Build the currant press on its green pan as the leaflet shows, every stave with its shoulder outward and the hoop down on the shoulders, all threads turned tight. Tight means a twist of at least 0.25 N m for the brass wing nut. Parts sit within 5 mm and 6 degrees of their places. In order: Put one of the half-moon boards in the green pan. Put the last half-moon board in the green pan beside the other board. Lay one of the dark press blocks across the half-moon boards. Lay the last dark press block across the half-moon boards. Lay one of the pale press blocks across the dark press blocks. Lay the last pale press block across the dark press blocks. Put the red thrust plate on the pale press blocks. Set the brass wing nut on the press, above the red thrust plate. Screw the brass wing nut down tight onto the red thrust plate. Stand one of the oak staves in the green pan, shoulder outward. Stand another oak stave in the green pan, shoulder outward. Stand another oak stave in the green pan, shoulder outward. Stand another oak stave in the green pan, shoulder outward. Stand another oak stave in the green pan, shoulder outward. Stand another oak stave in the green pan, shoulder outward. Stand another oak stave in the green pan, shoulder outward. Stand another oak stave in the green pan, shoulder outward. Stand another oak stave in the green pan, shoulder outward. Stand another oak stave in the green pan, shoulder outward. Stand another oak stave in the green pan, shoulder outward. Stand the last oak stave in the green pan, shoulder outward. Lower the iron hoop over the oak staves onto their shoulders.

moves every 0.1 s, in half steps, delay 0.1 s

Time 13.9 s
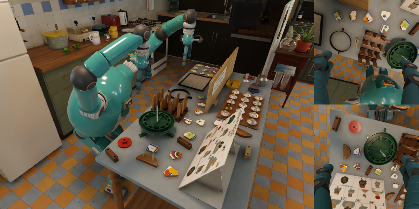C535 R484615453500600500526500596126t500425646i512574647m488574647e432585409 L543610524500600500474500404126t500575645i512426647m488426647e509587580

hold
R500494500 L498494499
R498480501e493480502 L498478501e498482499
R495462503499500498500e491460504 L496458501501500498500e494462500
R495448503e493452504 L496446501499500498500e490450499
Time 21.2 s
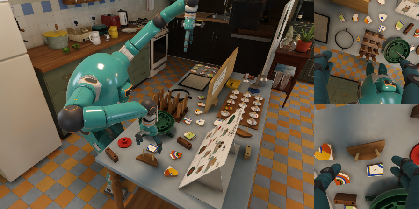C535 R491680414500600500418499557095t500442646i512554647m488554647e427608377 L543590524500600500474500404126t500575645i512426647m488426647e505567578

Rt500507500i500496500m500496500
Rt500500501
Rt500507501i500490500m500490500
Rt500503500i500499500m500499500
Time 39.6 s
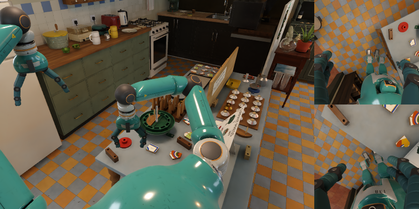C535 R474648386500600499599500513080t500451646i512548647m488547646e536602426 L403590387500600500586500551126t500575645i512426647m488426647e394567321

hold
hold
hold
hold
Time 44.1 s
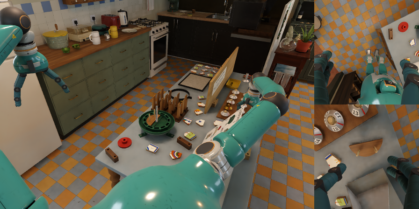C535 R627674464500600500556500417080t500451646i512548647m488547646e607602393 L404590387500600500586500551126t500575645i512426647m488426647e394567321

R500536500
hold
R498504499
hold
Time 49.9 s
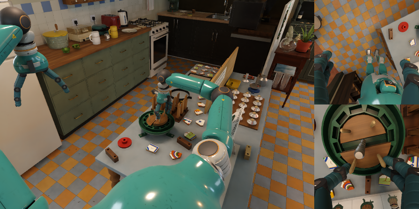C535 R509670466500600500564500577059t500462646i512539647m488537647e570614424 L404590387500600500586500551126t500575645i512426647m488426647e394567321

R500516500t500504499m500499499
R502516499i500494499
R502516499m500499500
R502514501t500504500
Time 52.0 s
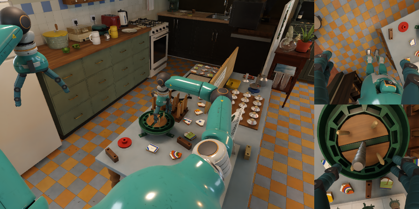C535 R508673466500600500564500576101t500440646i512559647m488558647e570616424 L404590387500600500586500551126t500575645i512426647m488426647e394567321

R460456472500528500500
R437470453500546500500t500500499
R418474439500560500500
R405476431500568500500
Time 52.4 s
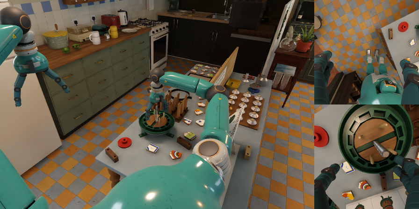C535 R498665458500600500582500558106t500438646i512561647m488561647e566613425 L404590387500600500586500551126t500575645i512426647m488426647e394567321

R402486428500572500500e432488512
R402500426500572500500e429490509
R404516429500572500500
R405532431499570502500
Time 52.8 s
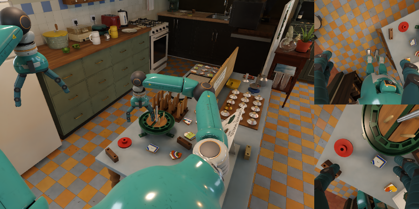C535 R477663443501600501600499508106t500438645i512561647m488561647e552611428 L404590386500600500586500551126t500575645i512426647m488426647e394567321

R410552435499568502500
R414562438499564502500
R418570439500562500500
R421572442500560500500
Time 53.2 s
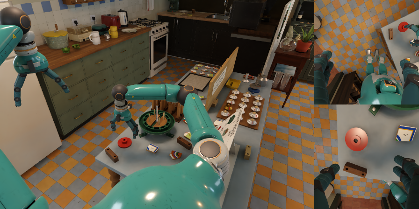C535 R457674428501600500592499460106t500438645i512561647m488561647e534616428 L404590387500600500586500551126t500575645i512426647m488426647e394567321

R429566449499552502500
R443556459499542502500
R466542474499528502500
R483528487500514500500
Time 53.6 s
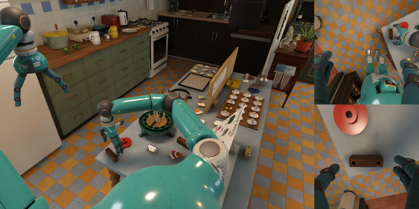C535 R443689417501600500571499429106t500438645i512561647m488561647e517624424 L404590386500600500586500551126t500575645i512426647m488426647e394567321

R495514496
hold
hold
hold
R500506500
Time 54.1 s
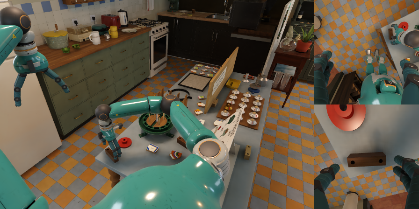C535 R442691417501600500569499428106t500438645i512561647m488561647e516625424 L404590387500600500586500551126t500575645i512426647m488426647e394567321

R500516500501500502500
R500528500
R502534501
R502528501
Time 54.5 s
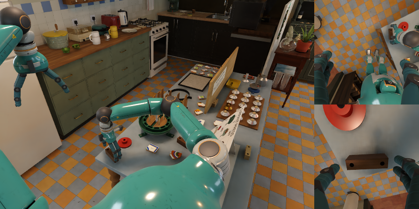C535 R442695417500600500569500428106t500438645i512561647m488561647e516627424 L404590387500600500586500551126t500575645i512426647m488426647e394567321

R500518500
R498510499
hold
hold
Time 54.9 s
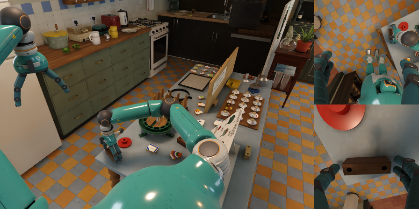C535 R442699417500600500569500428106t500438645i512561647m488561647e516630424 L404590386500600500586500551126t500575645i512426647m488426647e394567321

hold
Rt500509500i500492500m500492500
Rt500513500i500488500m500488500
Ri500488500m500488500
Ri500495500m500495500
Rt500494500i500499500m500499500
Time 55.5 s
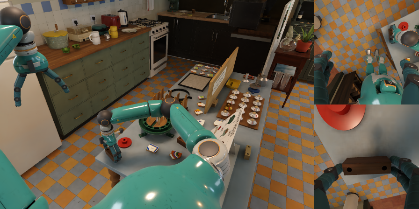C535 R442698417500600500569500428086t500448645i512551647m488551647e516630424 L404590387500600500586500551126t500575645i512426647m488426647e394567321

Rt500504501i500493500m500493500
Rt500517501i500485500m500485500
Rt500529498i500476498m500476498
Rt500525498i500479498m500479498
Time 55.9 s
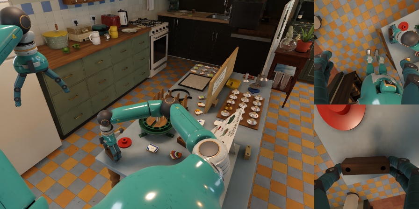C535 R442698417500600500569500428084t500447646i512548647m488548647e516630424 L404590387500600500586500551126t500575645i512426647m488426647e394567321

Rt500523498i500480498m500480498
R500494500t500520499i500483499m500483499
R500482500t500516499i500486499m500486499
R502460501t500513500i500488500m500488500
R503436503500498500500t500511500i500490500m500490500
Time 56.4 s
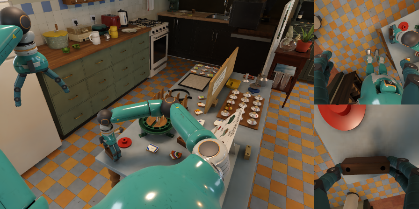C535 R442696417500600500569500428083t500447646i512547647m488547647e516627424 L404590387500600500586500551126t500575645i512426647m488426647e394567321

R515426513498496499500t500509500i500492500m500492500
R535428531498494499500t500508500i500493500m500493500
R559442550500492500500t500507500i500494500m500494500
R577456566500490500500
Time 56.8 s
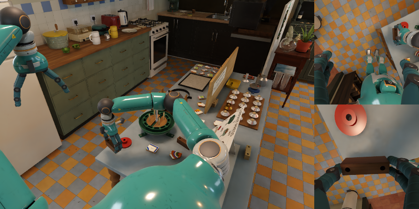C535 R447680422500600500572500430084t500446645i512547647m488547647e525620427 L404590386500600500586500551126t500575645i512426647m488426647e394567321

R587466575500488500500e584476513
R589470575501486498500e583476507
R589470575501486498500
R589468575498488499500
